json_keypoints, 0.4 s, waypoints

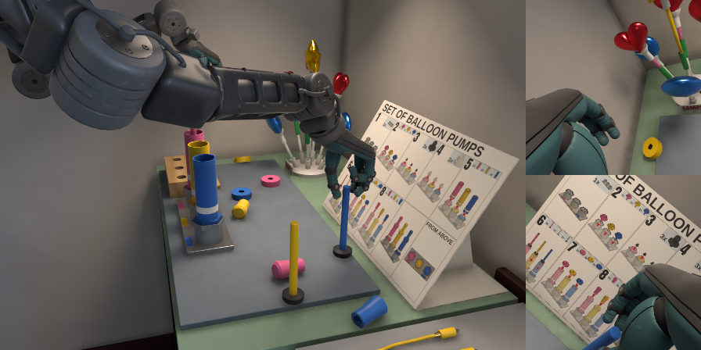R 650 -179 916, 0 0 -100, 99 16 0, 26, tips 15 26 124, 24 67 126, 6 67 125, -10 40 66. L 477 351 1014, 0 -1 -100, -81 -58 1, 56, tips 15 -11 125, 23 -82 126, 6 -83 125, -10 -40 66. Base. Camera 281 -912 1285, 25 89 -38, 96 -27 -1
{"right": {"points": [650.4, -179.1, 1035.7, 627.3, -182.5, 915.8, 672.8, -175.0, 915.6], "thumb": [14.7, 26.0, 124.2], "index": [24.0, 67.1, 125.6], "middle": [6.3, 67.3, 125.2], "ring": [-9.8, 40.2, 65.9]}, "left": {"points": [477.4, 351.3, 1134.5, 446.1, 328.4, 1014.7, 508.2, 372.7, 1014.3], "thumb": [15.0, -11.0, 124.8], "index": [23.5, -82.1, 125.5], "middle": [5.8, -82.5, 124.9], "ring": [-9.9, -40.1, 65.9]}, "base": [0.0, 0.0, 0.000]}

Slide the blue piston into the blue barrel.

{"right": {"points": [650.4, -179.1, 1035.8, 634.5, -181.3, 915.9, 665.6, -176.1, 915.8], "thumb": [14.8, 32.8, 124.2], "index": [24.1, 56.7, 125.7], "middle": [6.3, 58.6, 125.3], "ring": [-9.9, 40.2, 66.0]}, "left": {"points": [477.3, 351.4, 1134.5, 445.9, 328.4, 1014.7, 508.4, 372.9, 1014.3], "thumb": [14.9, -11.1, 124.8], "index": [23.5, -82.0, 125.5], "middle": [5.8, -83.0, 124.8], "ring": [-9.9, -40.1, 65.4]}, "base": [0.1, 0.0, 0.000]}
